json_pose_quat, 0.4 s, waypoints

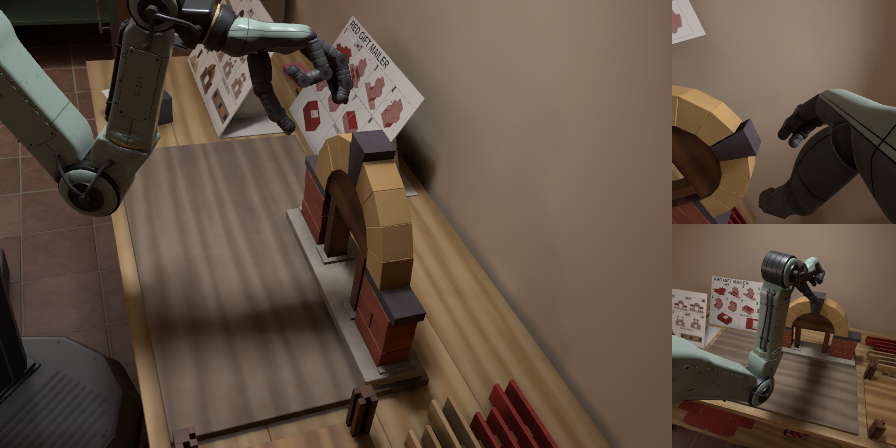R 604 207 427, 64 -6 -77, 52 77 37, 72, tips 19 10 149, 30 101 150, 9 101 150, -13 48 80. Base. Camera 941 -586 926, -25 73 -64, 90 41 12
{"arm": {"position": [0.604, 0.207, 0.427], "rotation": [0.330, 0.325, 0.882, 0.087], "gripper": 0.072, "thumb": [0.019, 0.010, 0.149], "index": [0.030, 0.101, 0.150], "middle": [0.009, 0.101, 0.150], "ring": [-0.013, 0.048, 0.080]}, "base": [0.000, 0.000, 0.000]}

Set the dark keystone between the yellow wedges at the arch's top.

{"done": true}
